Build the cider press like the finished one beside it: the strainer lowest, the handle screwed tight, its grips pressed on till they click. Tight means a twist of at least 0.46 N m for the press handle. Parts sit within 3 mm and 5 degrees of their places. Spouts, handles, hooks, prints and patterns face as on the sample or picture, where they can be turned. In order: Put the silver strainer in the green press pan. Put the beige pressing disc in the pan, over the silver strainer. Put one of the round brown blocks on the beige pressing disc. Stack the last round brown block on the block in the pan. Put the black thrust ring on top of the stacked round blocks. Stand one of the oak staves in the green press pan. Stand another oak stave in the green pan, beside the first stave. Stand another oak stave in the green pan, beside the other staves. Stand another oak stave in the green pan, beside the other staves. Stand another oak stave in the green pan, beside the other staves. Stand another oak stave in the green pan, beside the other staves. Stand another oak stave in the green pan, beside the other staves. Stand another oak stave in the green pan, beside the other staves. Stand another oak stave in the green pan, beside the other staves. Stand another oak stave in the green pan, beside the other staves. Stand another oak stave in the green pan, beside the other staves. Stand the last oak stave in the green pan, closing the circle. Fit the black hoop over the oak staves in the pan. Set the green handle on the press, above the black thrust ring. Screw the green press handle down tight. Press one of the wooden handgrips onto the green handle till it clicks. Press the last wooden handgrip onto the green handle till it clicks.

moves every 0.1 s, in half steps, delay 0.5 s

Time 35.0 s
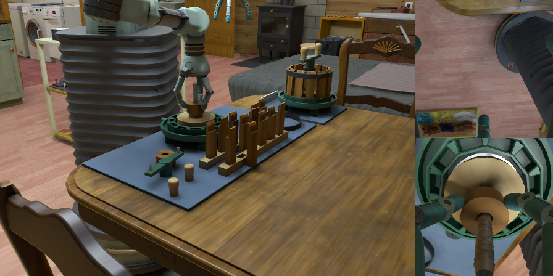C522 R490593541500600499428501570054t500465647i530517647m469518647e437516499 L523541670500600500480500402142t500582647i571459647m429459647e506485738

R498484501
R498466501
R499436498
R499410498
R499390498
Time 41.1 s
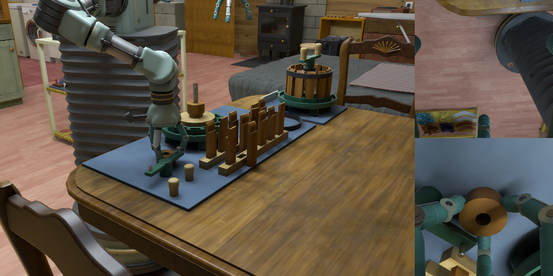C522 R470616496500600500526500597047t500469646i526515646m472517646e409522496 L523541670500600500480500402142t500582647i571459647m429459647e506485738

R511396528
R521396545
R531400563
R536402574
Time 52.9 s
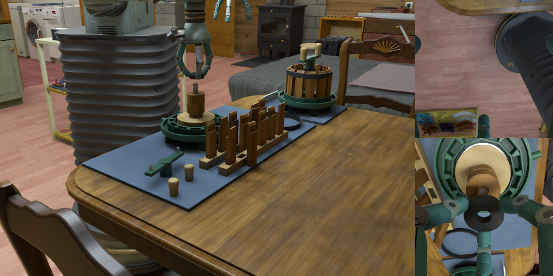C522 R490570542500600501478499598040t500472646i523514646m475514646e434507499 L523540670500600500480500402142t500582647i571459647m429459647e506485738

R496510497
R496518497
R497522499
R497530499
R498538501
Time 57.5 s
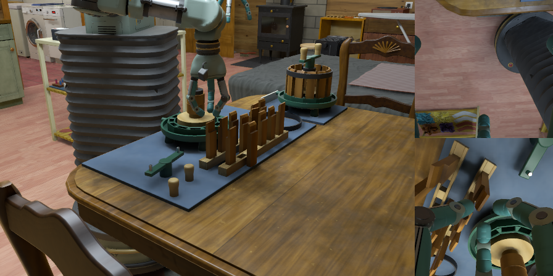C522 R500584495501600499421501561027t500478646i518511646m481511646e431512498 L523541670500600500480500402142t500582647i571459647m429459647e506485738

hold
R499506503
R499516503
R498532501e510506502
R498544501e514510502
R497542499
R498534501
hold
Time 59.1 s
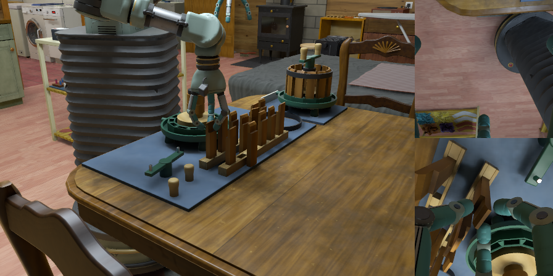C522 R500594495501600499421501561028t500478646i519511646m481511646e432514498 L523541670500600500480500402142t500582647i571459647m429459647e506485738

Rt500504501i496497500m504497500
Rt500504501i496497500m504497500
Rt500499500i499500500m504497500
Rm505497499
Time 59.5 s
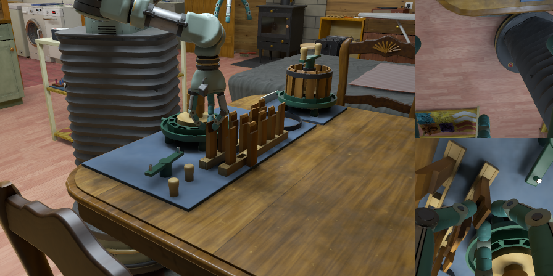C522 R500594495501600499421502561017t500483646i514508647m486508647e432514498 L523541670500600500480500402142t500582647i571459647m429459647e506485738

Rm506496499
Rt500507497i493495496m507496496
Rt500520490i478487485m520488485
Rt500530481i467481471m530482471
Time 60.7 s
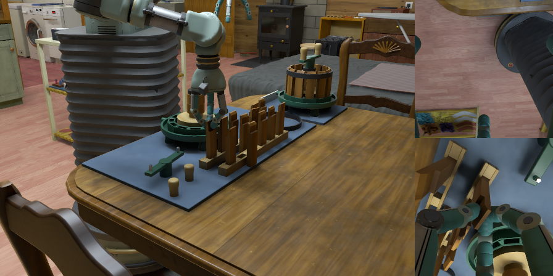C522 R500591495501600499421502561002t500487645i505505644m495505645e432513498 L523541670500600500480500402142t500582647i571459647m429459647e506485738

R488418587500454500500
R496420590500452500500
R505420592501450502500e528454513
R512420592501452502500e540446519
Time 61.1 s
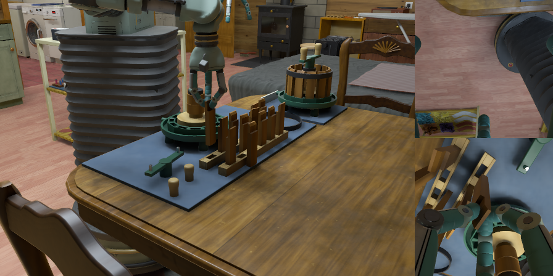C522 R499576501502600499414502552002t500487645i505505644m495505645e428508498 L523541670500600500480500402142t500582647i571459647m429459647e506485738

R519420593501452502500
R521420592500452500500
R522428594500450500500
R522458594500452500500
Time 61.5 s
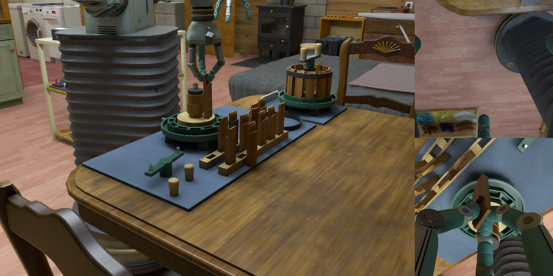C522 R498563516502600499403502526002t500487645i505505644m495505645e429503498 L523541670500600500480500402142t500582647i571459647m429459647e506485738

R520496590500452500500
R518544577502452499500
R515580561502452499500
R510602550502454499500
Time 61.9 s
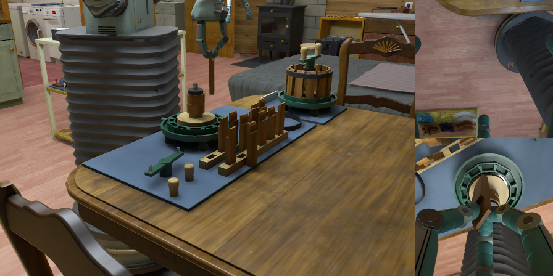C522 R502550532502600500400502497002t500487645i505505644m495505645e436493503 L523541670500600500480500402142t500582647i571459647m429459647e506485738

R509606542502458499500
R505596529502470499500
R501580517502482499500
R498552505
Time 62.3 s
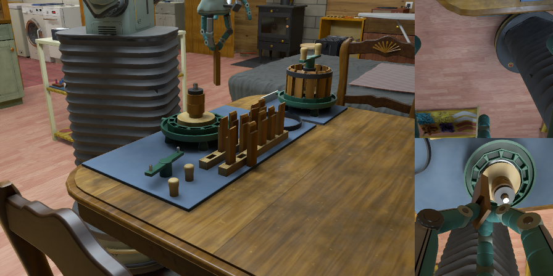C522 R505554546501600500405501469002t500487645i505505644m495505645e446493506 L524541670500600500480500402142t500582647i571459647m429459647e506485738

hold
hold
hold
hold
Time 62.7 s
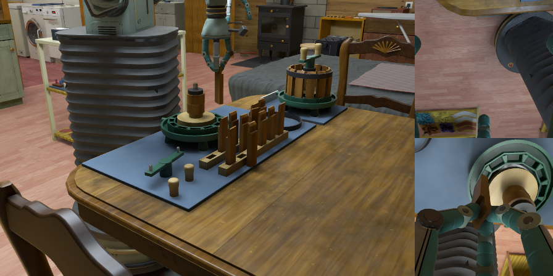C522 R507569551501600501413501451002t500487645i505505644m495505645e451499507 L523541670500600500480500402142t500582647i571459647m429459647e506485738

hold
R492502497497500499500
R488508492
R485516492496502497500
R488522492
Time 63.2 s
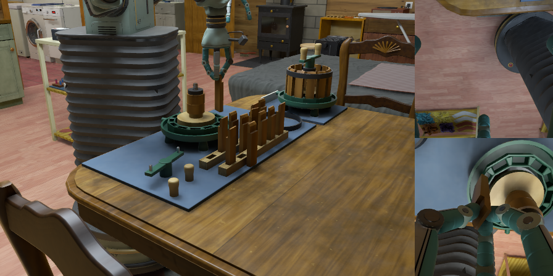C522 R507574552501600501414502450002t500487645i505505644m495505645e452502507 L523541670500600500480500402142t500582647i571459647m429459647e506485738

R492530497
R495534498
R497534499
R497530499
R498518501
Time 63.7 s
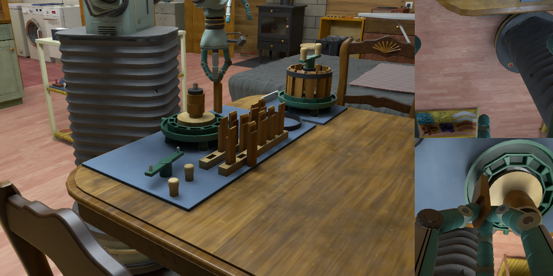C522 R505576551502600500413502450002t500487645i505505644m495505645e451504506 L523541670500600500480500402142t500582647i571459647m429459647e506485738

hold
hold
hold
R497498499t500523486i475484478m525484477
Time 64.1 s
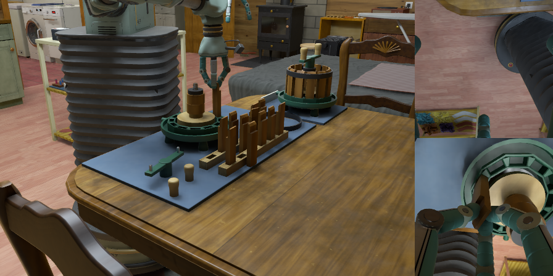C522 R505582550503600499413502450002t500487645i505505644m495505645e452507506 L523541670500600500480500402142t500582647i571459647m429459647e506485738

Rt500508496i490494494m510494494
Rt500499500i501500500m499500500
Rt500498500i502501500m498501500
Rt500497500i502501500m498501500
Rt500497499i503502499m497502499
Rt500494500i508504501m492504501
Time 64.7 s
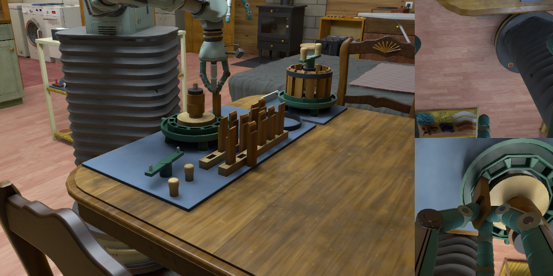C522 R505584550503600499413502450002t500487646i505505645m495505645e452507506 L523541670500600500480500402142t500582647i571459647m429459647e506485738

Rt500494500i508503501m491504501
Rt500498501i507503502m492503501
Ri504501501
R499496498i503501501e504492503
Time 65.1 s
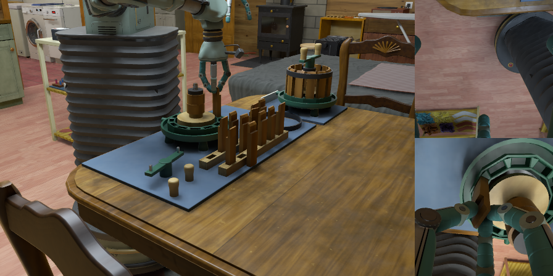C522 R505584550503600499413502450008t500483646i508506645m493507646e452507506 L523541670500600500480500402142t500582647i571459647m429459647e506485738

R499482498
R500462500
R504438498500504500500
R510424493500510500500t500499500i502501500m498500500
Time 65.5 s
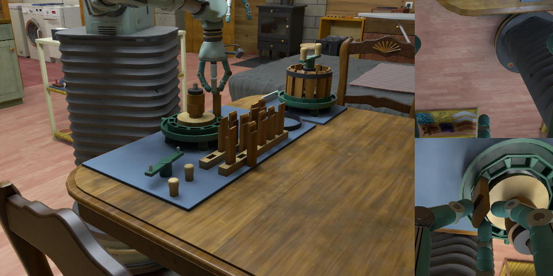C522 R505584550503600499413502450023t500478646i515510646m484510646e452507506 L523541670500600500480500402142t500582647i571459647m429459647e506485738

R527438483500522500500
R543462473503534501500
R555486468503542501500t500499500
R558498464501548502500
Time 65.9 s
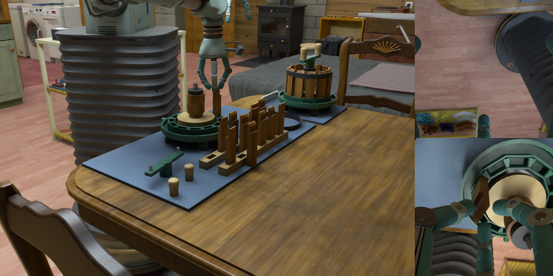C522 R505579550503600499413502451025t500480647i517510647m483511646e451504506 L523541670500600500480500402142t500582647i571459647m429459647e506485738

R561504465500548500500
R561508465500550500500
R561512465499548498500
R560516463499548498500
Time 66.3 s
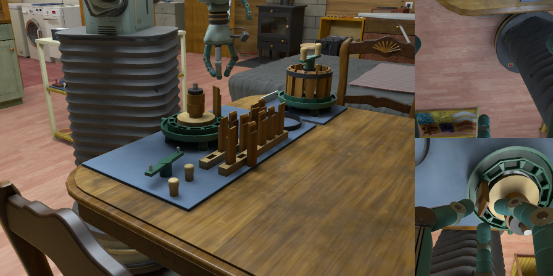C522 R510571547502600500407502463027t500479647i519511647m481511646e452501507 L523541670500600500480500402142t500582647i571459647m429459647e506485738

R558518464499548498500
R558520464502550499500
R559520466502550499500
R559520466500550500500
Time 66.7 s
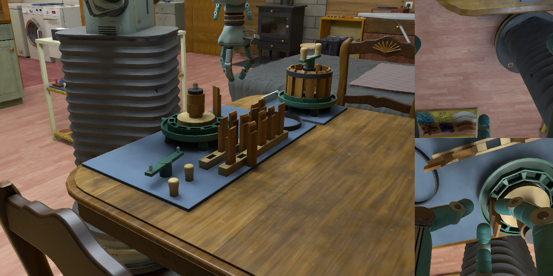C522 R521572542502600500400501491028t500478647i519511647m481511646e457502510 L523541670500600500480500402142t500582647i571459647m429459647e506485738

R559522466500548500500
R557522467499546498500
R548530471499540498500
R537536476499532498500
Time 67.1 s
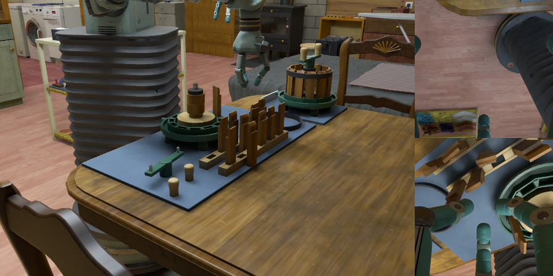C522 R533576535501600500403501524028t500478647i519511647m481511646e465506514 L523541670500600500480500402142t500582647i571459647m429459647e506485738

R522528485499520498500
hold
hold
R497500499500500500500
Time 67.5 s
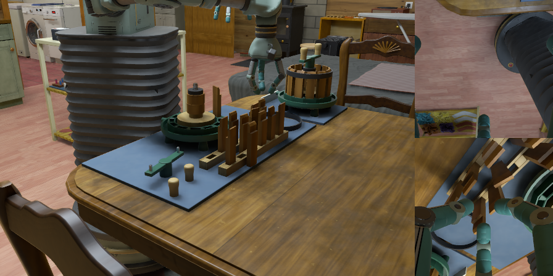C522 R543581529501600499413501549028t500478647i519511647m481511646e473510520 L524541670500600500480500402142t500582647i571459647m429459647e506485738

hold
hold
hold
R496504500
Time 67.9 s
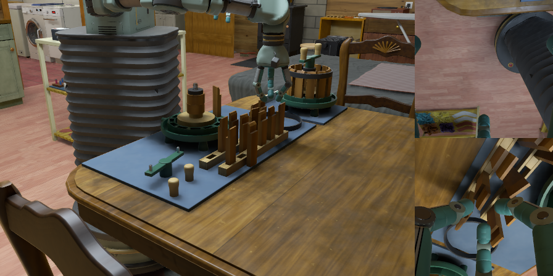C522 R546584528502600499418502557028t500478647i519511647m481511646e476513522 L523541670500600500480500402142t500582647i571459647m429459647e506485738

R497514499
R496530497
R497542499
R497540499
R497532499500498500500
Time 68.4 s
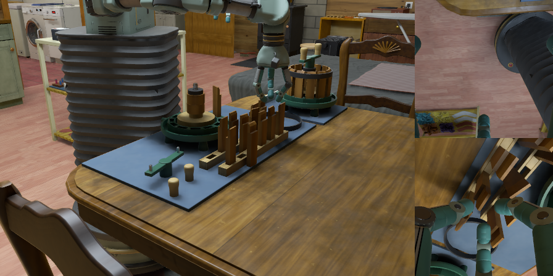C522 R546584528501600499418502557028t500478647i519511647m481511646e476513522 L523541670500600500480500402142t500582647i571459647m429459647e506485738

R497516499
hold
hold
R497498499t500504500i496498500m503499500
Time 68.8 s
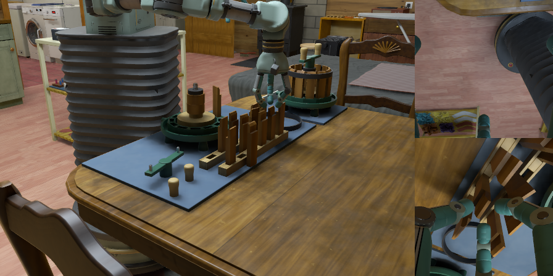C522 R546590527501600499418502557028t500478647i519511647m481511646e476516523 L523541670500600500480500402142t500582647i571459647m429459647e506485738

Rt500505500i496497500m504498500
Rt500505500i496497500
Rt500505500i495497500m504498500
Rt500505500i495497500m504498500
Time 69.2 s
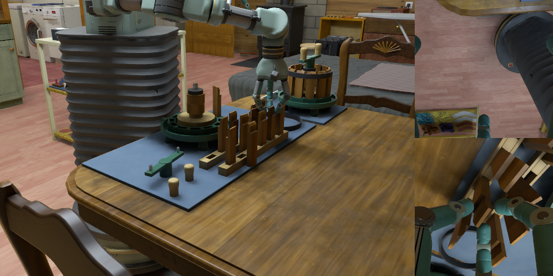C522 R546593527501600499417502556028t500478647i519511647m481511646e477518523 L523541670500600500480500402142t500582647i571459647m429459647e506485738

Rt500505500i495497500
Rt500503500i495497499m504498500
Rt500499500i500500499m504497500
Rm504497500
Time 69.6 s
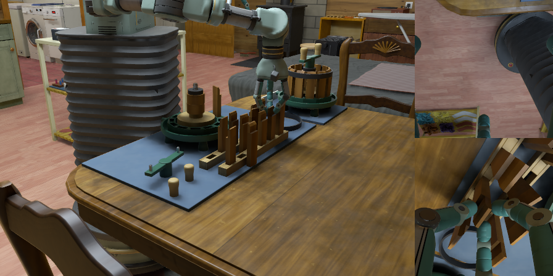C522 R546593527501600499417502556018t500484647i515509647m485509646e477518523 L523541670500600500480500402142t500582647i571459647m429459647e506485738

Rm505497499
Rt500507497i493495497m506496496
Rt500520490i478487486m520488486
Rt500530481i468481473m530482473
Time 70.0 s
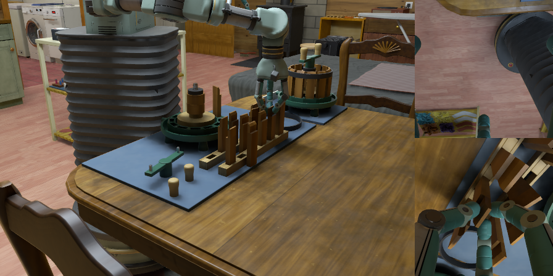C522 R546593527501600499417502556012t500486647i511507647m488508647e477518523 L523541670500600500480500402142t500582647i571459647m429459647e506485738

Rt500532477i469480470m530479469
R497496499t500531478i471480471
R497480499i470480470m529479471
R497458499t500529479m530480469
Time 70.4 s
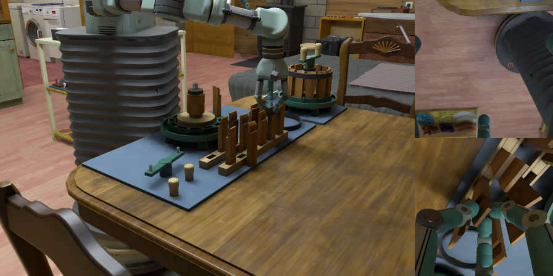C522 R546593527501600499417502556005t500486647i507506645m494506645e477518523 L523541670500600500480500402142t500582647i571459647m429459647e506485738

R496428502500496500500
R495404504500490500500
R491392509500476500500
R486392513500466500500
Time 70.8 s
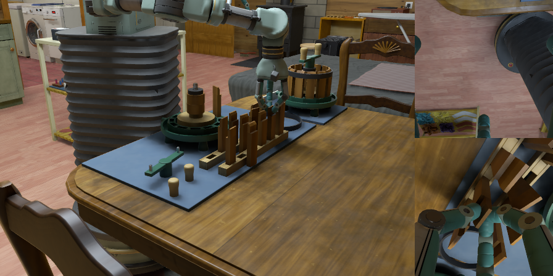C522 R546593527501600499417501556002t500488646i505506644m495506644e477518523 L523541670500600500480500402142t500582647i571459647m429459647e506485738

R483396517500456500500
R481402520500452500500
R478414528500450500500
R471428538501450502500
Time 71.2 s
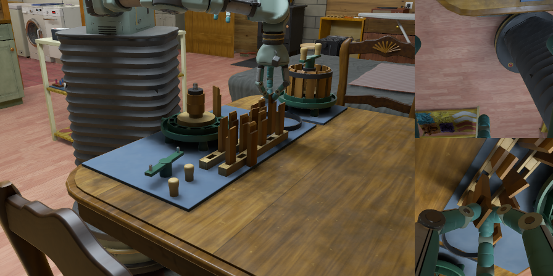C522 R546579528501600499414502551002t500488645i505506644m495506644e475509522 L523541670500600500480500402142t500582647i571459647m429459647e506485738

R462448551501452502500
R452466562501452502500
R445484572500452500500
R441496578500450500500
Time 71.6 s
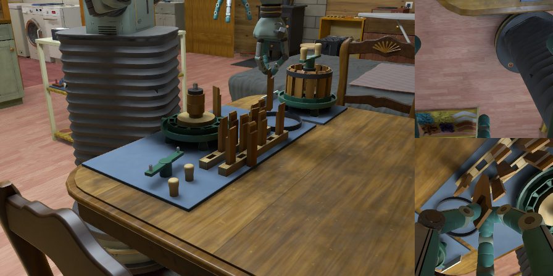C522 R543562532502600499404502526002t500489645i505506644m495506644e472499521 L523541670500600500480500402142t500582647i571459647m429459647e506485738

R440506581502450499500
R440512581503450501500e491494495
R440516581503452501500
R442518580501452502500
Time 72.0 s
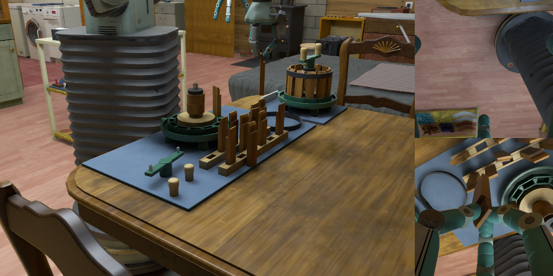C522 R537556540501600500400501501002t500489645i505506644m495506644e469495520 L523541670500600500480500402142t500582647i571459647m429459647e506485738

R440520574500452500500
R438522566500450500500
R436522547502450499500
R434522524502450499500
